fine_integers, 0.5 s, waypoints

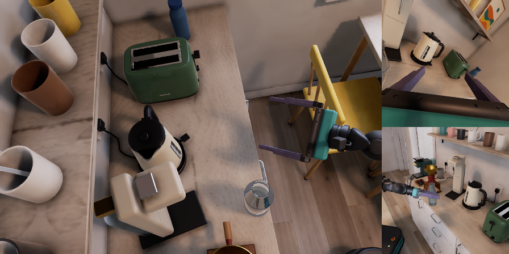R 833 -92 229, 94 23 -27, 33 -83 45, 128. Camera 685 269 1004, 38 -25 -89, -77 -62 -15
83277,-9209,22862,22313,8460,18008,12800

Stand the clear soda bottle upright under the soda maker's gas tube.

73961,-2754,13604,27012,14201,13989,12800
